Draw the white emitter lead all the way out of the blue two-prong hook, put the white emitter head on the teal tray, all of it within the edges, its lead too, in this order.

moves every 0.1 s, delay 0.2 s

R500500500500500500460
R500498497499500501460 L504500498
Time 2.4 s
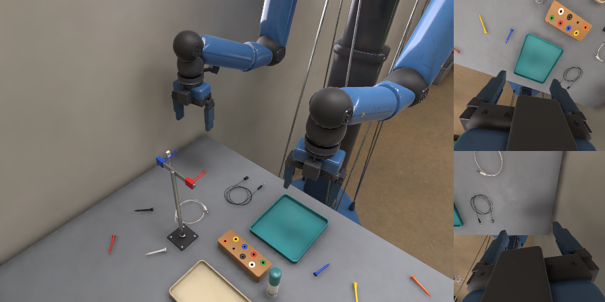C540 R477639443500600500414500552094e535604493 L548639374500600500414500552094e609598423

R500495492496501503460 L510499494
R501491485493501505460 L519499489
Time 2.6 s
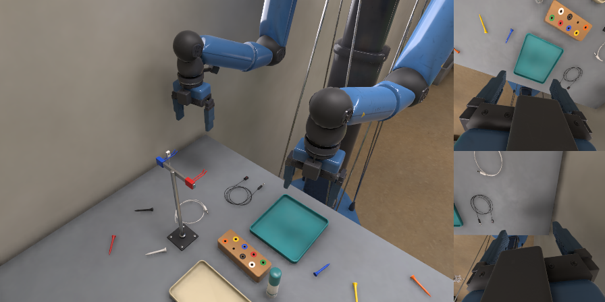C540 R477639443500600500414500552093e535604493 L548639374500600500414500552094e609598423

R501488479490502507460 L529500484
R501486475487503509469 L536500480
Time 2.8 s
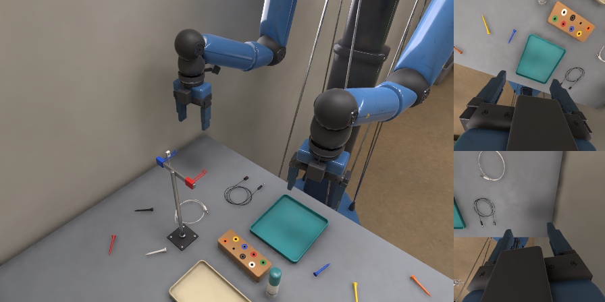C540 R477637439496600494415499553057e536604493 L552639372500600500414500552094e611598423

R501486474486503510500 L539500478
R500485474485502511500 L540500477
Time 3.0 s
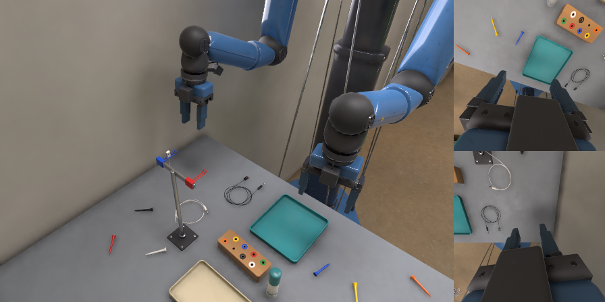C540 R477634434489598485416499555028e537605494 L560639367500600500414500552094e614599423

R500485475485503511500 L540500477
R500485476485503511500 L539499477
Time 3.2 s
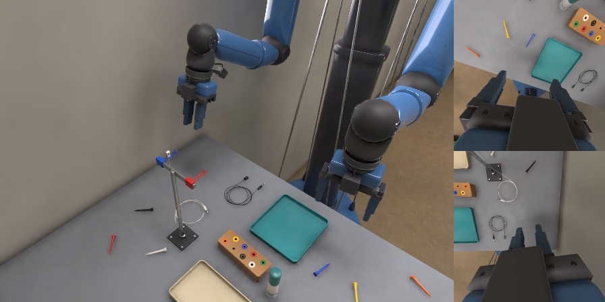C540 R477631429482596478417498556026e539605495 L567639363500600500414500552094e616600422

R499486477485503511500 L540500477
R499486477485503511500 L539500478
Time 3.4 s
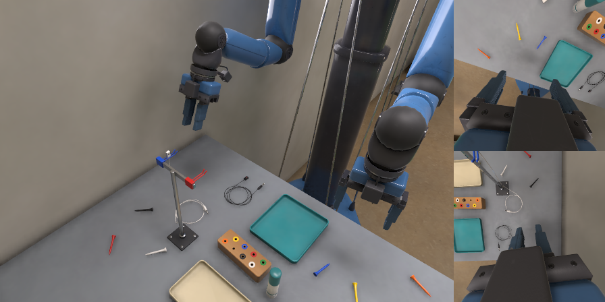C540 R477627422472589465419497559026e542605499 L577639357500600500414499552094e621600421

R499485476485502511500 L536500479
R499485476485502510500 L528500483
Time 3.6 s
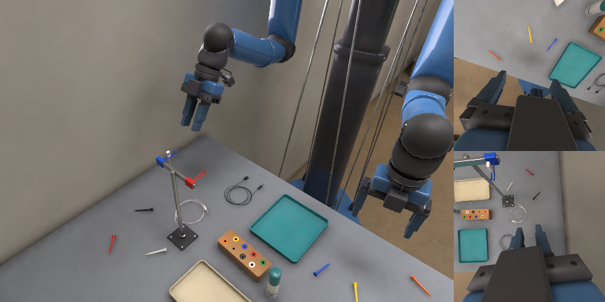C540 R477625419465584459420497560026e543605500 L584639353500600500414499552094e622600420

R499484476485503510500 L520499488
R498485475485503511500 L511499494
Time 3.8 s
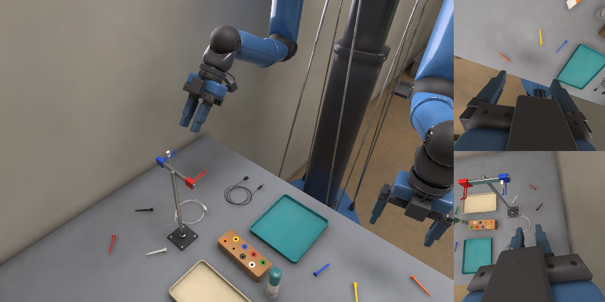C540 R476621412456574449422497562026e546605503 L593639347500600500414499552094e625600418

R498485474485503511500
R497485474486503510500 L500500500
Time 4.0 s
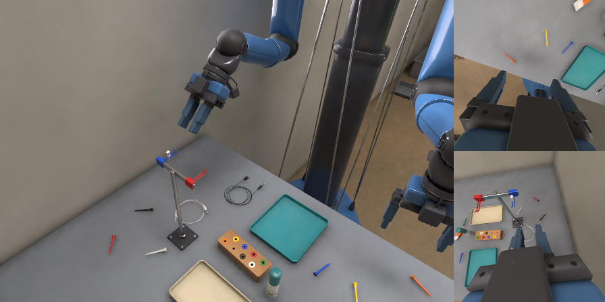C540 R476618408451567444423498564026e546605504 L595639346500600500414500552094e625600417

R495486474487502510500
R495490477490501508500
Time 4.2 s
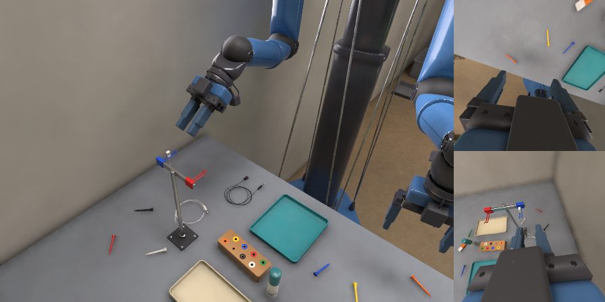C540 R475614401443553437426499567026e546605504 L595639346500600500414500552094e625600417

R494495483494501504500
R495498489
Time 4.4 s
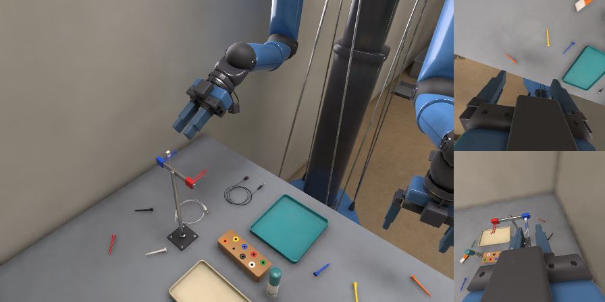C540 R474612396440546435426499567026e546605503 L595639346500600500414500552094e625600417

hold
hold
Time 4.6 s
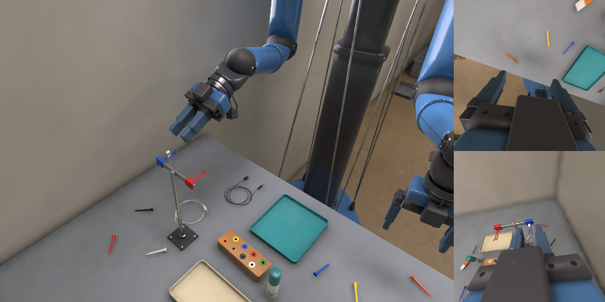C540 R473611393438542434427500568026e545605502 L595639346500600500414500552094e625600417

hold
hold
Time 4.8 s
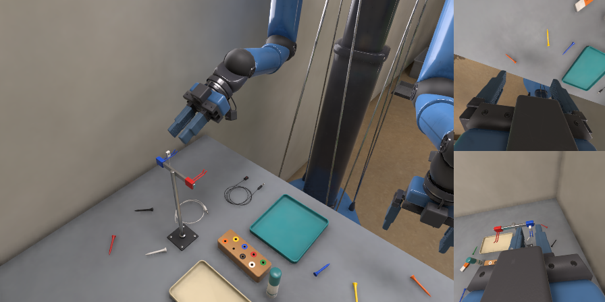C540 R473611392438542434427500568026e544605500 L595639346500600500414500552094e625600417

hold
R497504496
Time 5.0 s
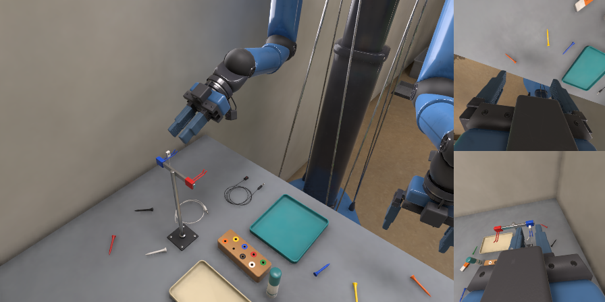C540 R473611392439542433427500568026e544605501 L595639346500600500414500552094e625600417

R493508491
R489510487
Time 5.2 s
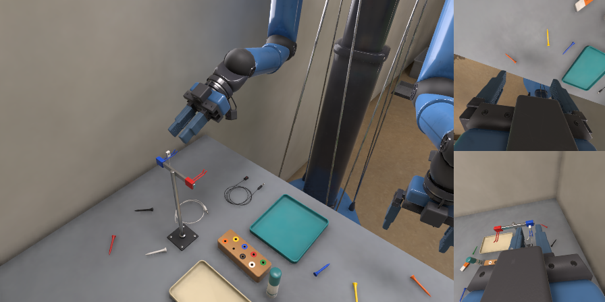C540 R473611392439542433427500568026e544605501 L595639346500600500414500552094e625600417

R488510486
R491508489
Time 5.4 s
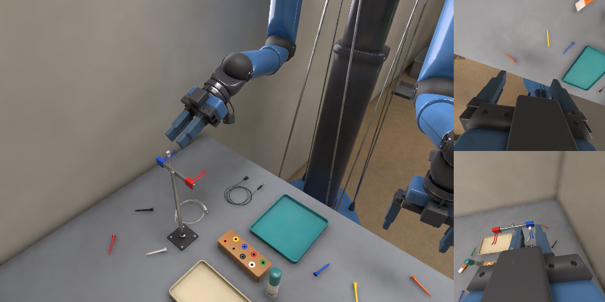C540 R470614389438542434427500568026e543605497 L595639346500600500414500552094e625600417

R494505493
R497502497
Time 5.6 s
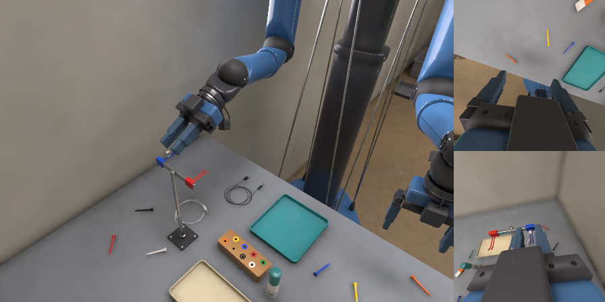C540 R468616387438542434427500568026e542605496 L595639346500600500414500552094e625600417

hold
hold
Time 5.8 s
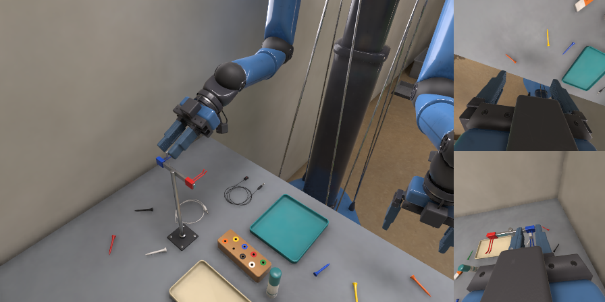C540 R467617385439543434427500568026e541605494 L595639346500600500414500552094e625600417

hold
hold
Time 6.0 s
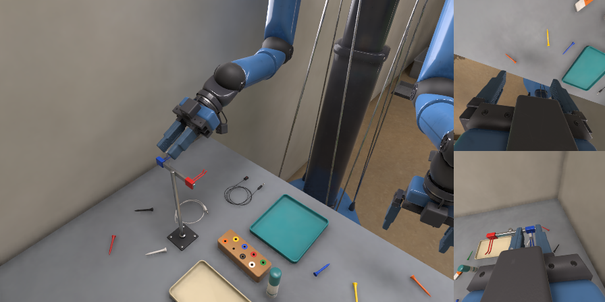C540 R467617386439542434427500568026e541605494 L595639346500600500414500552094e625600417

R500500500500500500474
hold
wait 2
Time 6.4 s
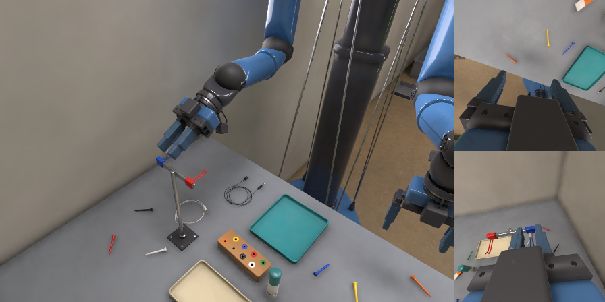C540 R467617385439542434427500568026e541605494 L595639346500600500414500552094e625600417

hold
hold
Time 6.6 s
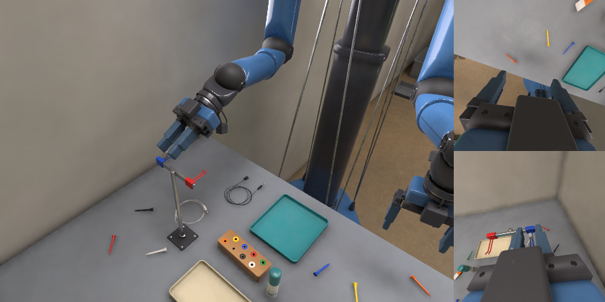C540 R467617386439542434427500568014e541605494 L595639346500600500414500552094e625600417

hold
hold
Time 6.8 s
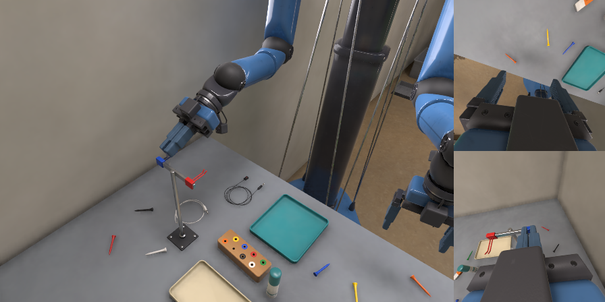C540 R467617386438542434427500568005e541605494 L595639346500600500414500552094e625600417

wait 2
R501494501
R503489503
R508489508
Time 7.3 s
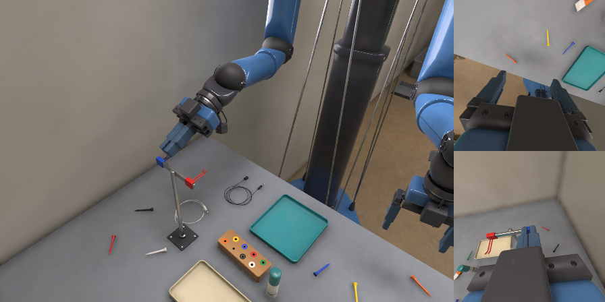C540 R467617386438542434427500568005e541605494 L595639346500600500414500552094e625600417

R513493514
R515496518
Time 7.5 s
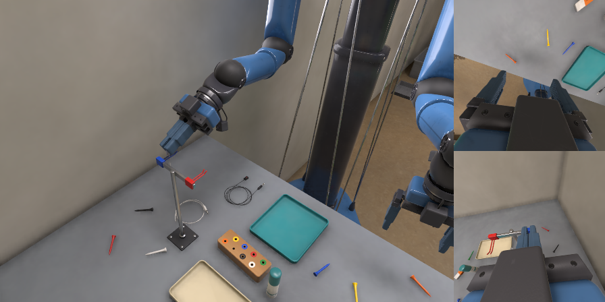C540 R468614386439543434427500568005e541605495 L595639346500600500414500552094e625600417

R517499518
R521508514501501499500
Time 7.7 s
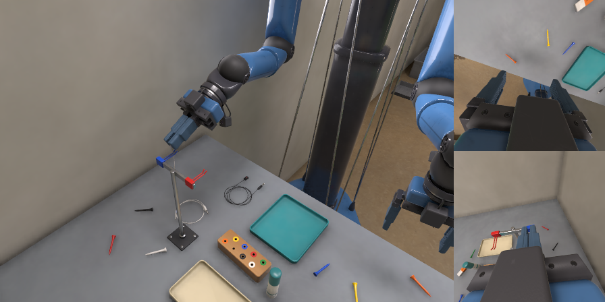C540 R470613389439543434427500568005e543605497 L595639346500600500414500552094e625600417

R524520509502502497500
R525532501504505494500
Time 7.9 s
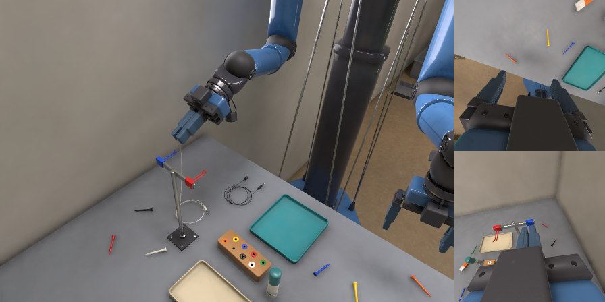C540 R474613393439542434427500568005e545605502 L595639346500600500414500552094e625600417

R524542495506507490500
R520546497508508488500
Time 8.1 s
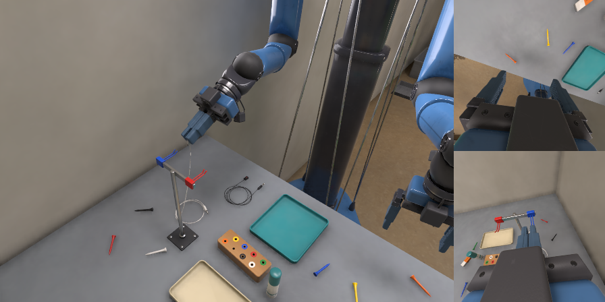C540 R480619395438546436428501570005e546605505 L595639346500600500414500552094e625600417

R517547502509509487500
R512546509509510487500
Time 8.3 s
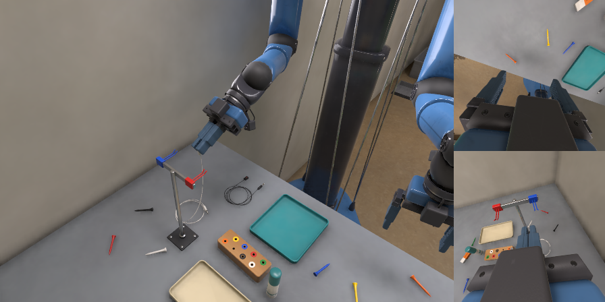C540 R486628394439554442433503574005e545605503 L595639346500600500414500552094e625600417

R506544515508510487500
R499544520508509487500
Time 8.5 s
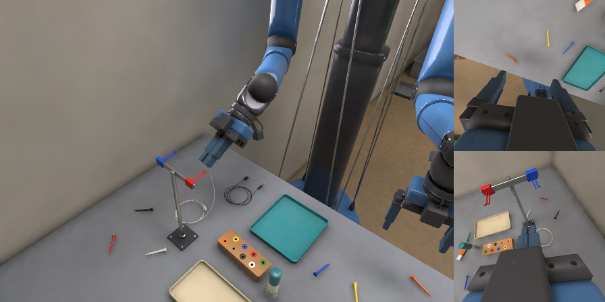C540 R489639395440563451439504579005e545605500 L595639346500600500414500552094e625600417

R492542522509509486500
R483541520509509486500
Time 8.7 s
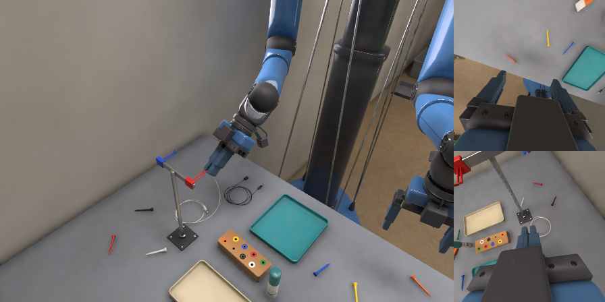C540 R490649398444572459446505584005e544605499 L595639346500600500414500552094e625600417

R476539516508510487500
R469535508508510488500
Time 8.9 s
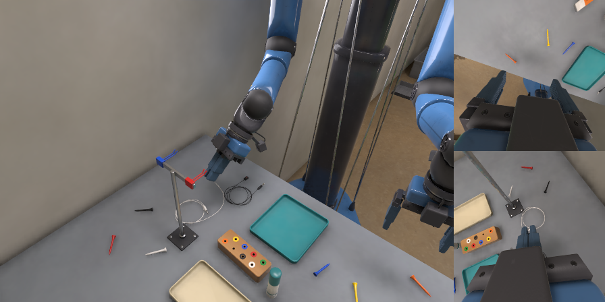C540 R487658403449580468452505588005e543605496 L595639346500600500414500552094e625600417

R464530501508509488500
R462523494507508489500
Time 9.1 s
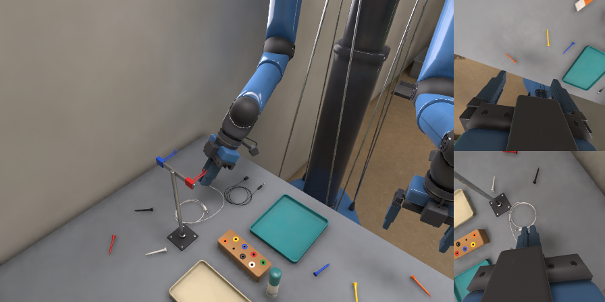C540 R481667406455586476459504591005e539604490 L595639346500600500414500552094e625600417

R463516489506506492500
R468510488504503495500
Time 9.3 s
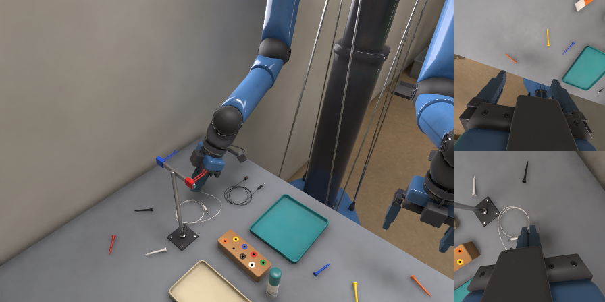C540 R475672406460590482464503593005e536603485 L595639346500600500414500552094e625600417

R475507489501501498500
R482504492
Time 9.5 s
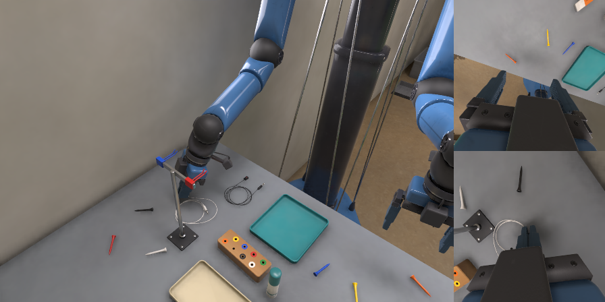C540 R465676403467594489470500595005e525598472 L595639346500600500414500552094e625600417

R489501495
R495500498
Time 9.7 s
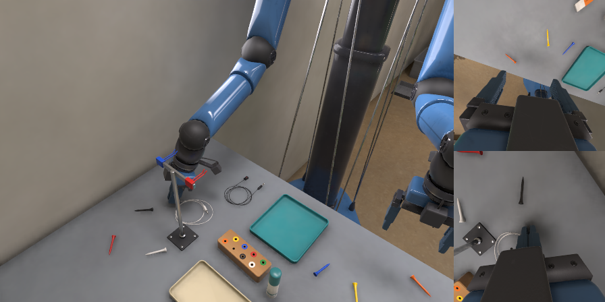C540 R459678401468594490470500595005e521596468 L595639346500600500414500552094e625600417

hold
R500500500
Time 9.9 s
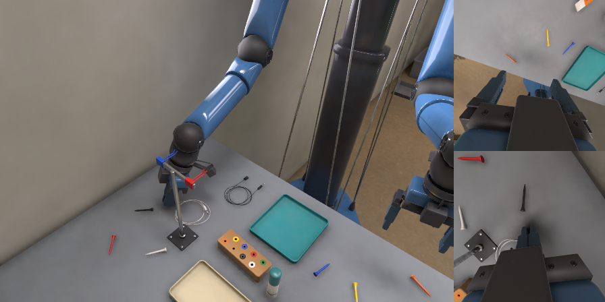C540 R458678400467594489470500595005e520595467 L595639346500600500414500552094e625600417

hold
R500500500500500500519
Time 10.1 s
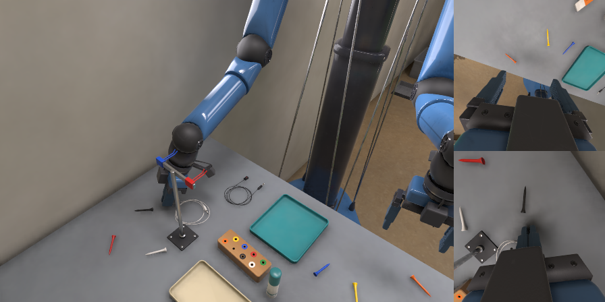C540 R457678400467594489470500595005e520595467 L595639346500600500414500552094e625600417

hold
hold
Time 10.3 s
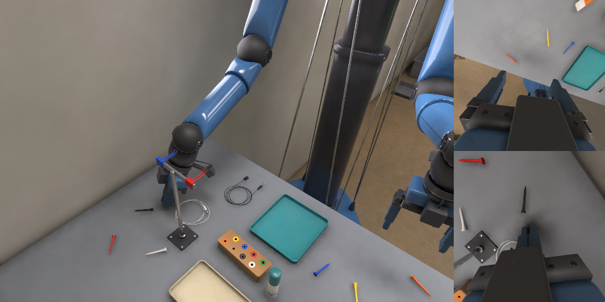C540 R457678400467594489470500595005e520595467 L595639346500600500414500552094e625600417

hold
hold
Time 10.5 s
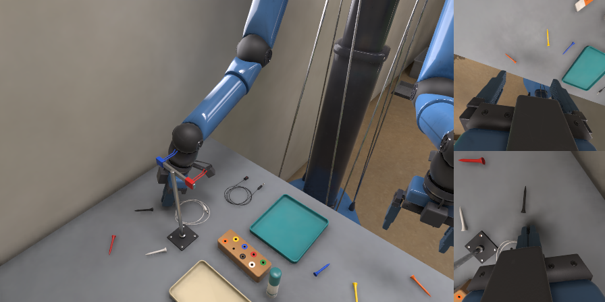C540 R457678400467594489470500595005e520595467 L595639346500600500414500552094e625600417

hold
R501499500
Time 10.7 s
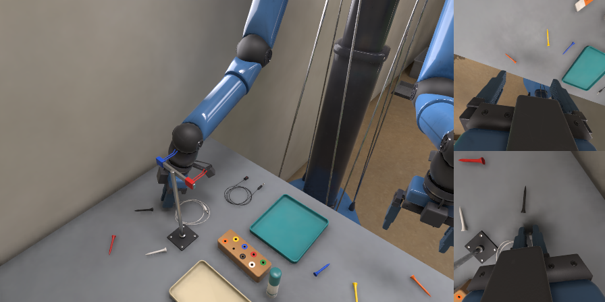C540 R457678400467594489470500595024e520595467 L595639346500600500414500552094e625600417

R505495502
R510493503
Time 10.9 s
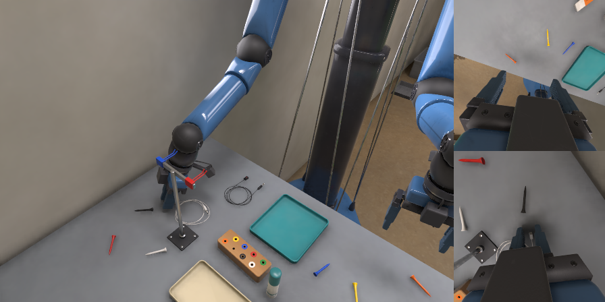C540 R457678400467594489470500595024e520595467 L595639346500600500414500552094e625600417

R514495505502500496500
R517499506503500492500
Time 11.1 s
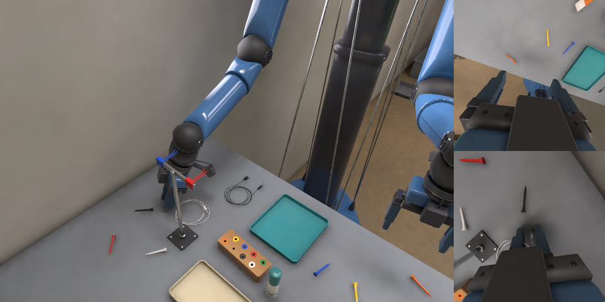C540 R459677401467594490470500595024e522596469 L595639346500600500414500552094e625600417

R517501505503500491500
R515501505503500490500
